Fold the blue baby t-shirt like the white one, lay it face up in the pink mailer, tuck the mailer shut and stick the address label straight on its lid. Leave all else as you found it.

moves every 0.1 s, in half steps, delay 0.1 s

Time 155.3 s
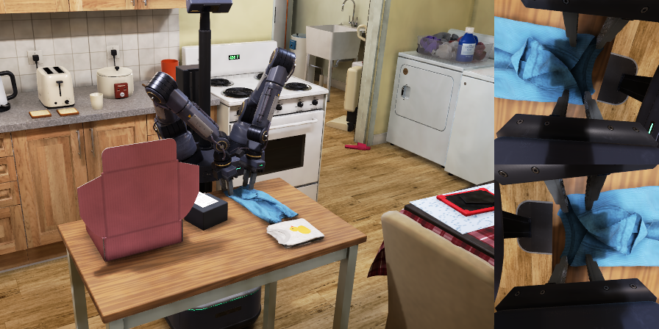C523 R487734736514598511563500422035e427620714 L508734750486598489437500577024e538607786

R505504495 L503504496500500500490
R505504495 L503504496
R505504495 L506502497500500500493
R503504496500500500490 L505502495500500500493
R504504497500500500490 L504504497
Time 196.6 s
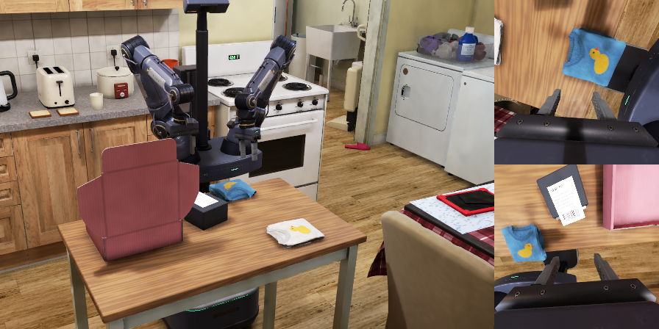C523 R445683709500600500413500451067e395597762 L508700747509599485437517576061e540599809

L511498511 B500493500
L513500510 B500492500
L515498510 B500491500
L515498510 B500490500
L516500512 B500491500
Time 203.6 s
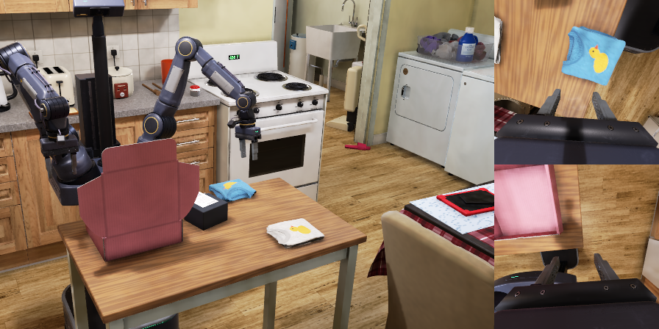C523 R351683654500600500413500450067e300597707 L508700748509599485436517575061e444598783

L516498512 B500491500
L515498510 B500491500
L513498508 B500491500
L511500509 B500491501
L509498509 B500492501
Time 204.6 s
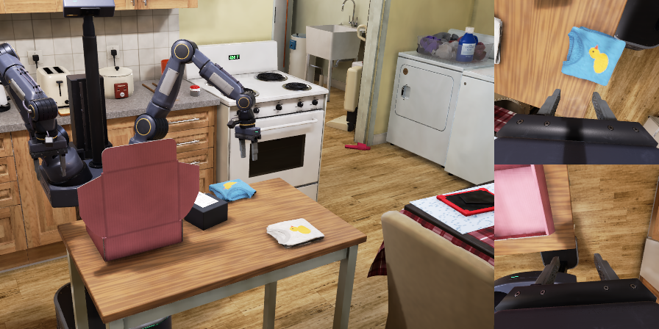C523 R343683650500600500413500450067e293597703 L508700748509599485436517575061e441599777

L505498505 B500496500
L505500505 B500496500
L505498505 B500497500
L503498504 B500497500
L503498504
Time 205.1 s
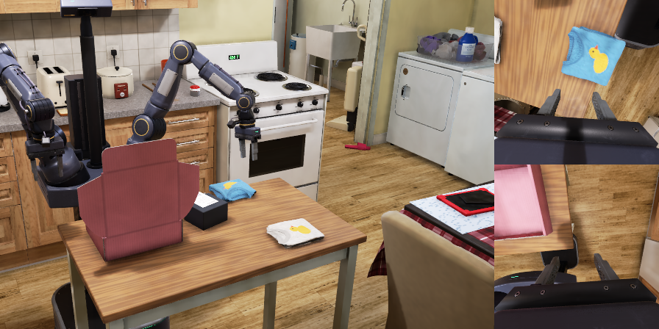C523 R341683649500600500413500450067e291597702 L508700748509599485436517575061e440600775

B500498500
hold
L498500502
hold
hold
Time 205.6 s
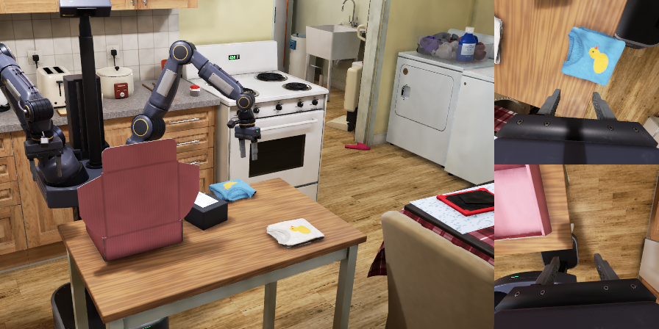C523 R341683648500600500413500450067e290597701 L508700748509599485436517575061e439600775

hold
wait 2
Le498498486
Le497496478
Le497496476
Le497498478
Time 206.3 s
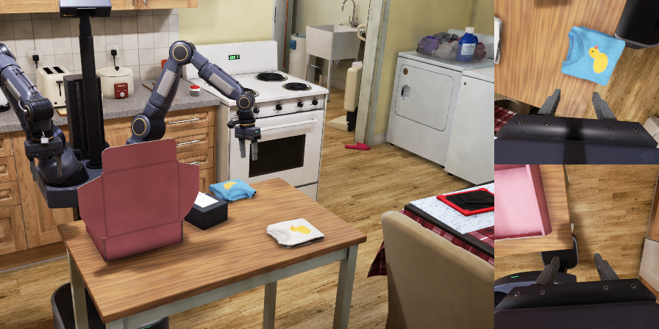C523 R341683648500600500413500450067e290597701 L508700748509599485436517575061e439599772

Le497498478
Le499498476
Le498498472
Le498498468
Le498500466
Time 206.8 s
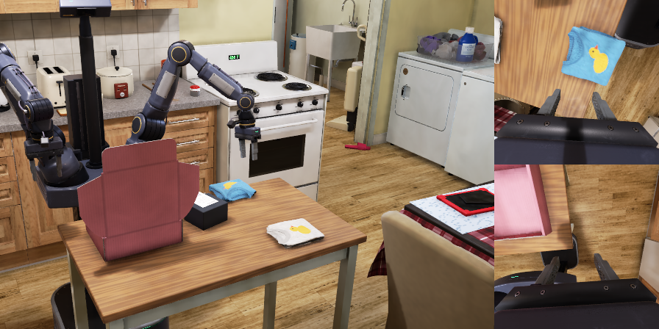C523 R341683648500600500413500450067e290597701 L508700748509599485436517575061e438599766

Le497500464
Le498502458
Le498504452
Le499506448
Le499508446
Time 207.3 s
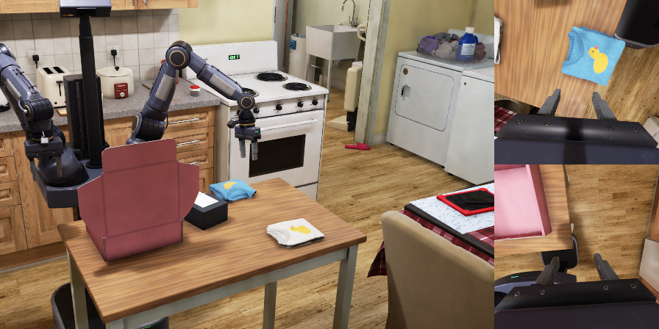C523 R341683648500600500413500450067e290597701 L508700748509599485436517575061e438599756

L493498505498500498500
L485500510493502495500
L476502515491502493500
L472504518489504493500e477484572
L470504516489504491500e475486586
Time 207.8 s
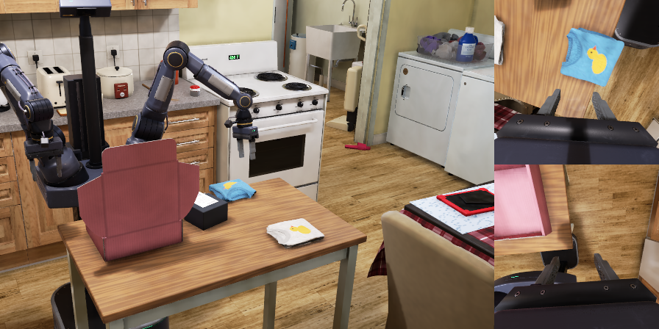C523 R341683648500600500413500450067e290597701 L505701750511598482437522575061e435598755

L470506518487504490500e473490598
L468508518487504490500
L466510521487504490500
L464514519484504488500e470516625
L466516519482506486500e470524611
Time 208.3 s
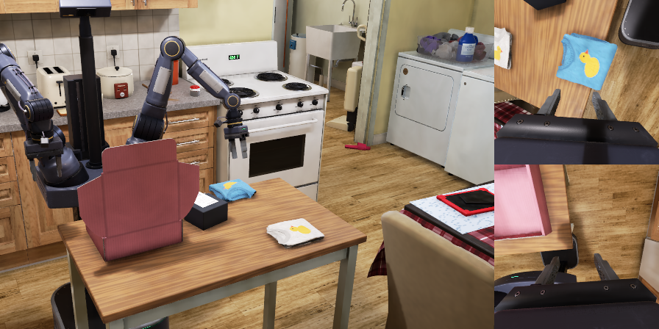C523 R341683648500600500413500450067e290597701 L498703754519594470443535574061e428597782

L466518519482506486500e470532605
L468522516482506486500e470544609
L468524514482506486500e468554611
L469526512482506486500e468564607
L473526512480506487500e467574601
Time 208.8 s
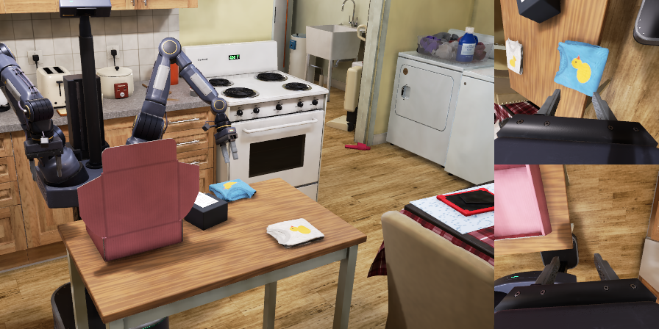C523 R341683648500600500413500450067e290597701 L490708758527584454452554569061e421606811

L475528507480506487500e468582595
L476532505480504485500e468592591
L478538505480502485500e469602583
L480546503480502487500e468616577
L482552500482502486500e465628569
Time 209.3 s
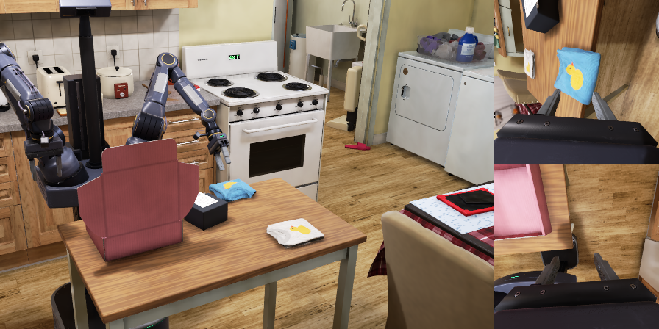C523 R341683649500600500413500450067e290596701 L483717760536570438463571559061e413629836

L484552500482502486500e457636558
L486548500482502486500e449638545
L490540501485500490500e451622527
L494530499487500492500e459598513
L501520492491500493500e483562506
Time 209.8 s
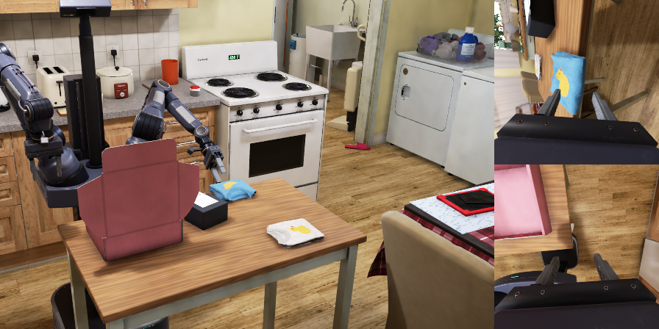C523 R341683649500600500413500450067e290596701 L480729761542554427473584547061e402663849

L508514483e518524502
L515510474e543500502
L518506467e560490498
L520502465500500500500e560488498
L520502465e558494496
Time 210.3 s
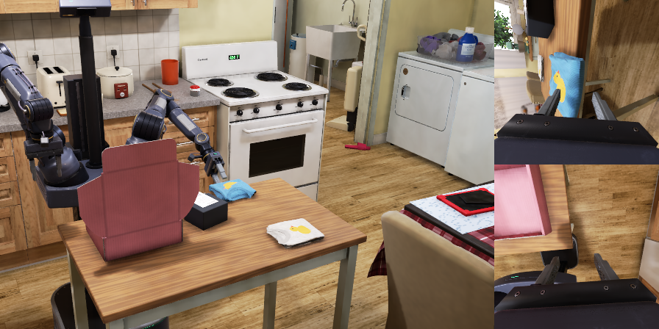C523 R341683649500600500413500450067e290596701 L482733756543550425475587544061e406671850

L515500476e544496494
Le518496498
hold
L498498500
hold
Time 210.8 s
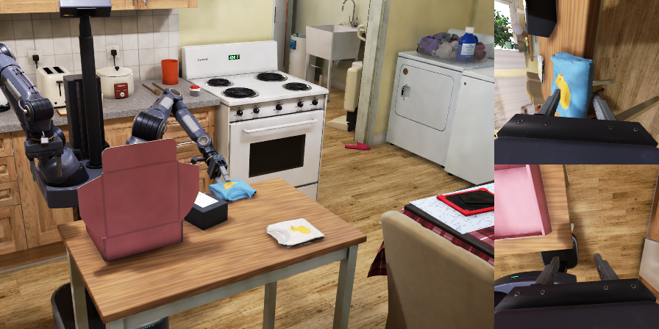C523 R341683649500600500413500450067e290597701 L485733751543550425475587543061e415670849

hold
L500500498
hold
L500500498
hold
hold
L500500500500500500496
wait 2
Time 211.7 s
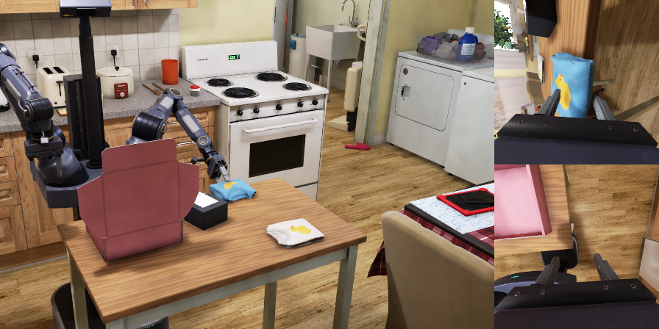C523 R341683649500600500413500450067e290597701 L485733750543550425475587543061e415670849

hold
L498498498500500500496
hold
L498500500500500500496
L500500500
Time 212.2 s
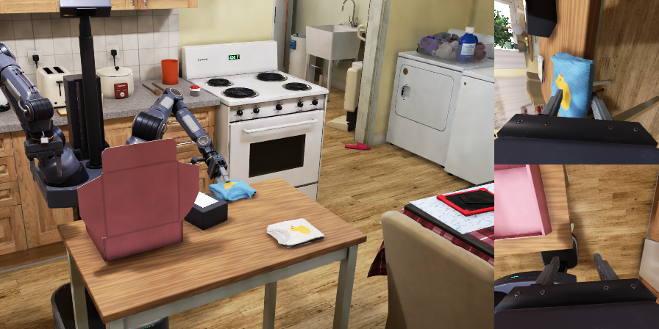C523 R341683649500600500413500450067e290597701 L485733750543550425475587543053e416670849

L500500500500500500496
hold
L500498500500500500496
hold
L498500500500500500496
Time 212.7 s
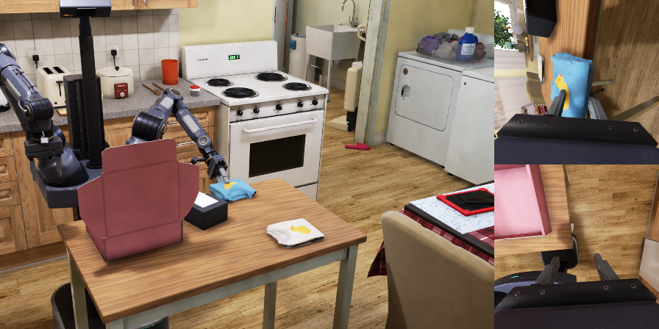C523 R341683649500600500413500450067e290597701 L485733750543550425475587543041e416670849

L498500500
L498500498500500500496
L500498498
hold
hold
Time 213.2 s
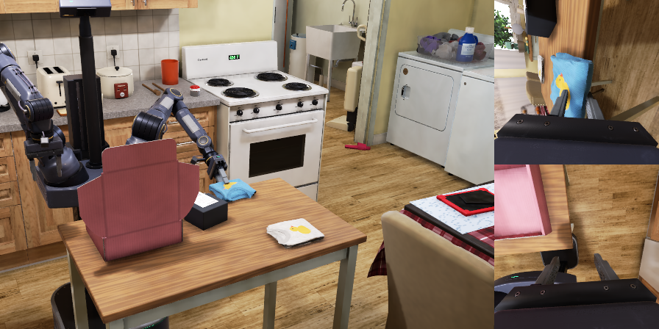C523 R341683649500600500413500450067e290597701 L485733750543550425475587543034e416670849

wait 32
L500500500500500500496
hold
hold
L498498500
hold
L498498500500500500496
hold
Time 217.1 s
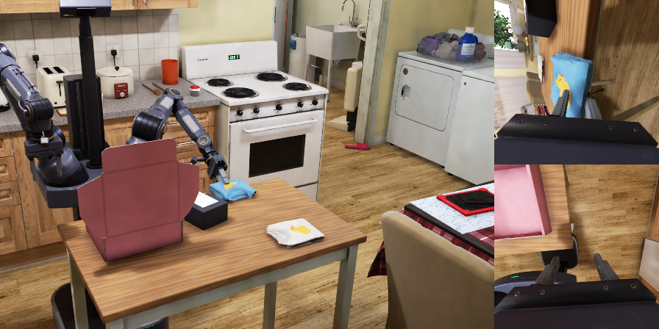C523 R341683649500600500413500450067e290597701 L485733750543550425475587543026e416670849

L500500500500500500496
hold
L500500500500500500496
hold
L500498500500500500496
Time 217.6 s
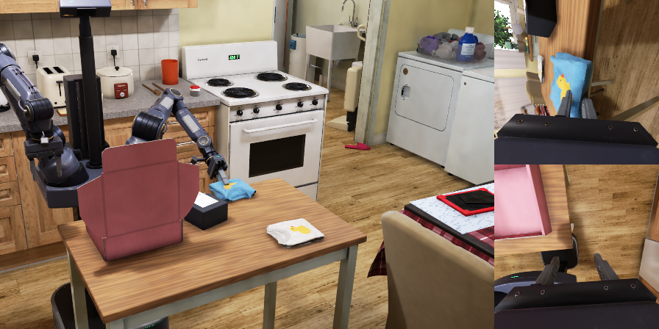C523 R341683649500600500413500450067e290597701 L485733750543550425475587543018e416670849

hold
L498500498500500500496
hold
L500500500500500500497
L500500500
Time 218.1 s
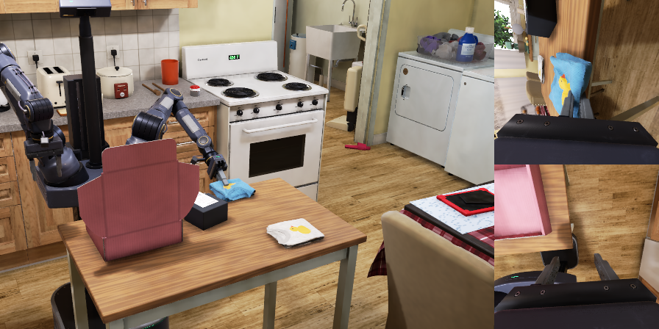C523 R341683649500600500413500450067e290597701 L485733750543550425475587543007e416670849

hold
hold
L500500500500500500497
L500500500500500500506
L498502500500500500506
hold
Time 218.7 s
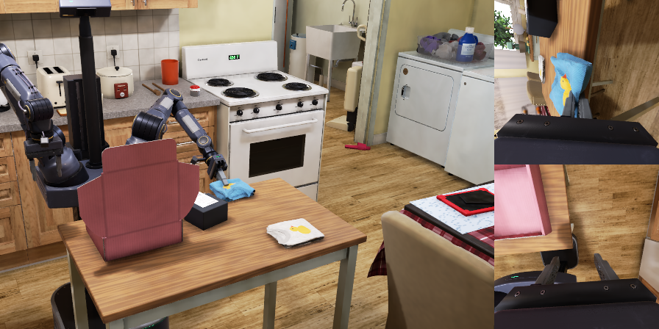C523 R341683649500600500413500450067e290597701 L485733750543549425475587543006e415671849

hold
L500500502
hold
L500500500
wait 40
L500500500
L500490500
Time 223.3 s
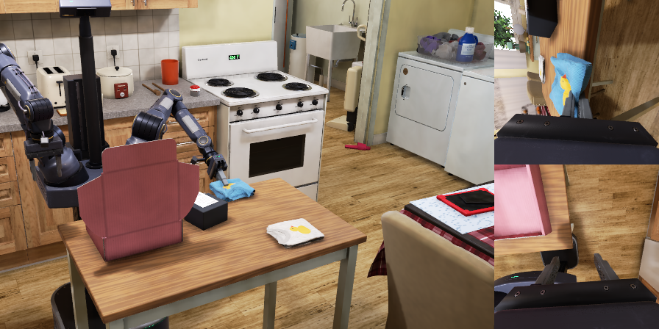C523 R341683649500600500413500450067e290597701 L485733750543549424475587543007e415671849

L502476500
L502468498
L501466496
L503462496
L503460496500500500500
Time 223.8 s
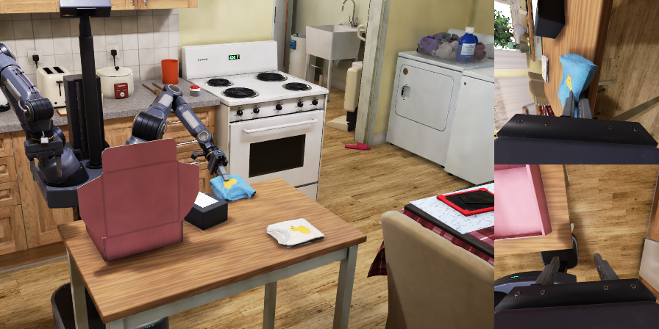C523 R341683649500600500413500450067e290597701 L486727750543550425475587543006e415665849

L501458494502500502500
L501456492506500503500
L503454490508500503500
L504452485508500503500
L504450483507500505500
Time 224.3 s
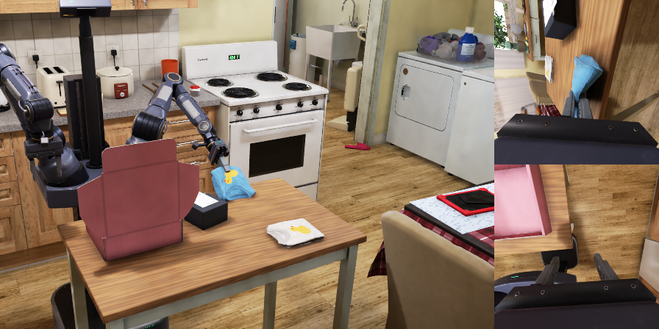C523 R341683649500600500413500450067e290597701 L486716748542554427473584547006e417651845

L504448481507500505500
L504448481509502505500e505428463
L503448479509502505500
L503446479509500505500
L503446477509500505500
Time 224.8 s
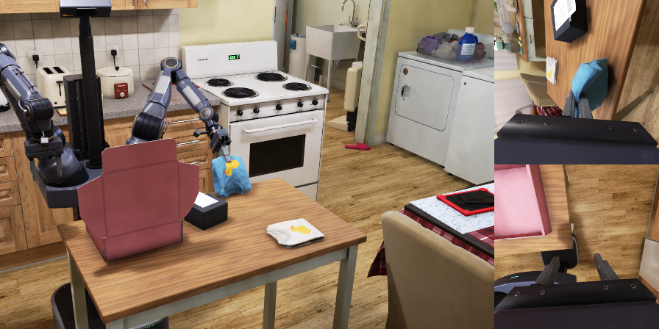C523 R341683648500600500413500450067e290597701 L487703743539562432469579554006e419631836

L503448477509500505500
L501452480509500505500
L495452478506500503500
L487452478504500503500
L475452475
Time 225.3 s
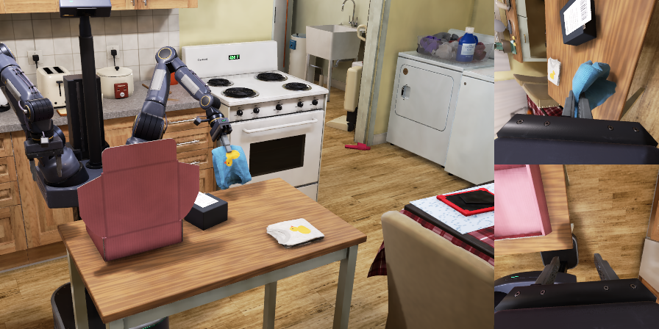C523 R341683648500600500413500450067e290597701 L487690737536569437466573560006e417618826

L462450473504500501500
L452450470504500501500
L447454467504502503500
L441458463504502503500
L436462462504502503500
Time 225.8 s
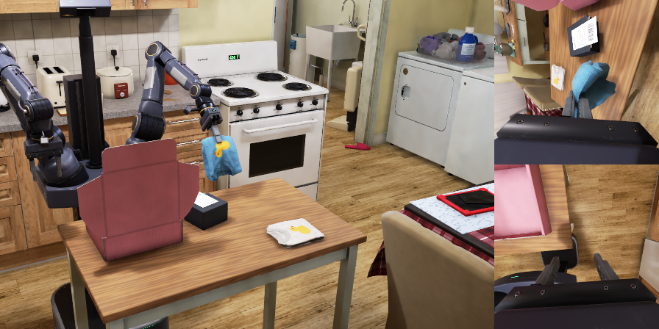C523 R341683648500600500413500450067e290597701 L476678730535572440465569563006e407612821

L436470462504500503500
L440478461
L442486459502502502500
L444492461502502502500e488488483
L442496459
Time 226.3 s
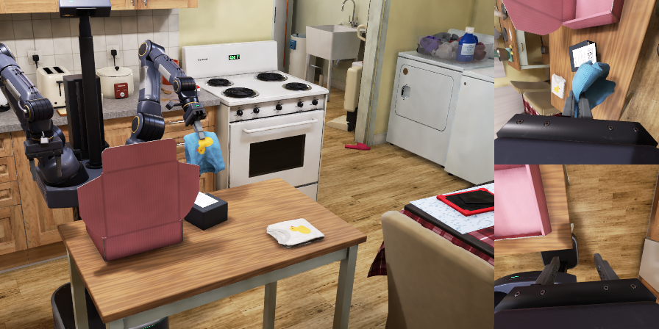C523 R341683648500600500413500450067e290597701 L461672720533575442463566565006e400610818

L442498457
L440496456
L440496456500500502500
L440498456
L439498454
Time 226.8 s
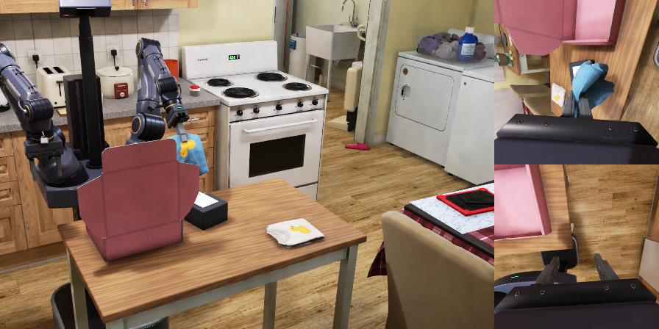C523 R341683648500600500413500450067e290597701 L445671709533575443463566565006e398606813

L439498452500502502500
L441496451
L443498451
L445498453e508476453
L447498453502500502500e510476450
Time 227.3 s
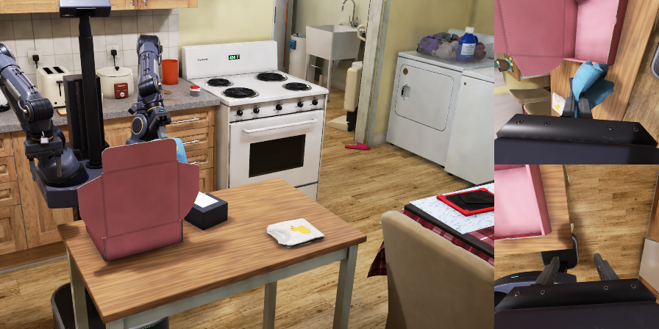C523 R341683648500600500413500450067e290597701 L430671696532576443462565566006e400600804

L454498454
L457498451
L462498455500502500500
L466500456
L470500458
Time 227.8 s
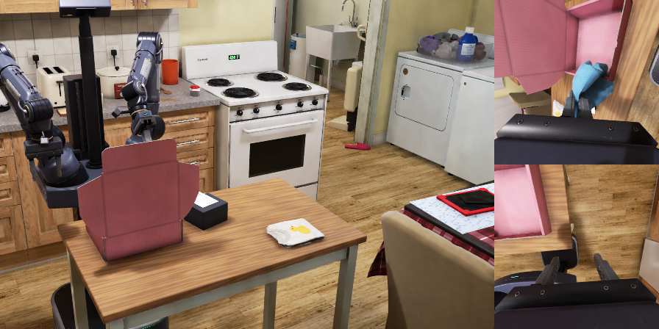C523 R341683648500600500413500450067e290597701 L419671684532577445462564567006e403595790

L476500457
L480502456
L482508456
L484512456
L486514455
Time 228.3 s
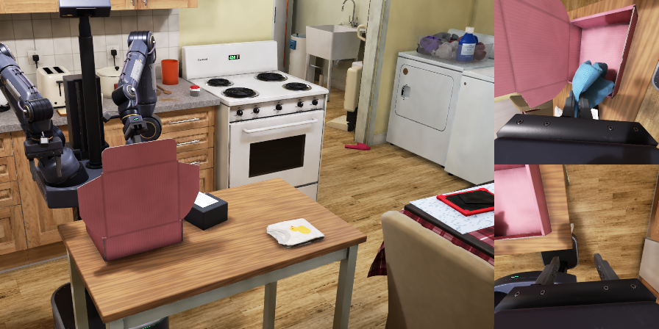C523 R341683648500600500413500450067e290597701 L413672673532577445462564567006e398592777

L490514455
L492516455
L492516457
L494518458
L497518460
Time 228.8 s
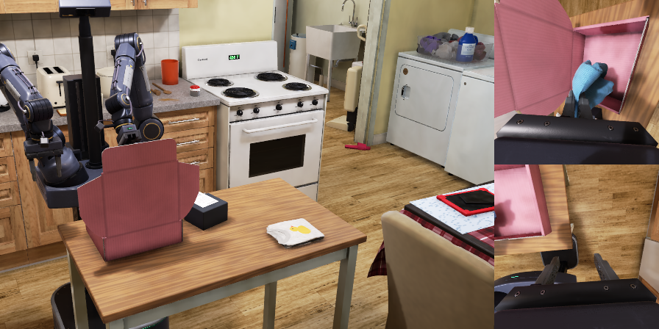C523 R341683648500600500413500450067e290597701 L410676661532577445462564567006e388593763

L499518462
L497516464
L499516466
L501514466
L502514469
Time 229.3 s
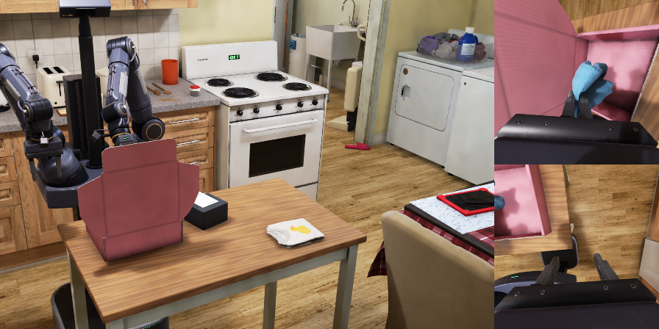C523 R340683648500600500413500450067e290597701 L410681650532577445462564567006e384595750

L501512476
L500506486
hold
hold
L503498504
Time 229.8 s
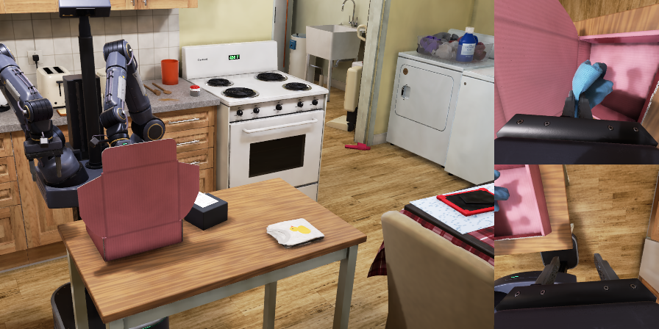C523 R341683648500600500413500450067e290597701 L410684645532577444462564567006e383597744

hold
hold
hold
hold
hold
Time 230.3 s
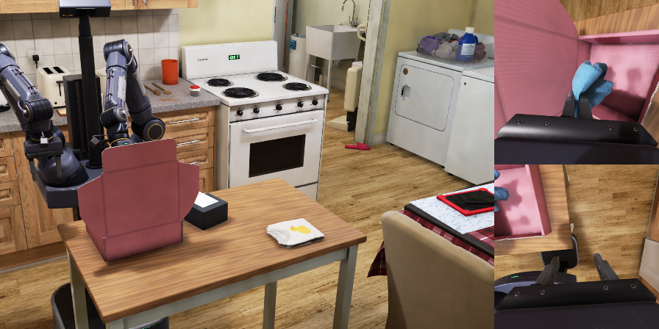C523 R341683648500600500413500450067e290597701 L410684645532577444462564567006e383597744

hold
hold
hold
hold
hold
